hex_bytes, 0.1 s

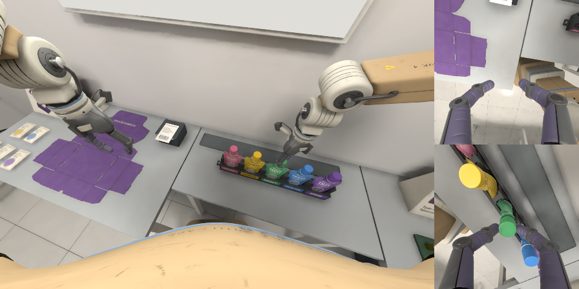R 245 474 257, 0 100 0, 80 0 60, 24, tips 0 -19 146, 0 22 146. L -279 344 222, 0 100 0, 99 0 -11, 40, tips 0 28 146, 0 -29 147. Base. Head 0 55. Camera 646, 0 82 57, 100 0 0

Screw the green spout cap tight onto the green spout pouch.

8077FA8038027FEA9CECB800800800800800800800800800800800800AE9800800800800800800800800800800800
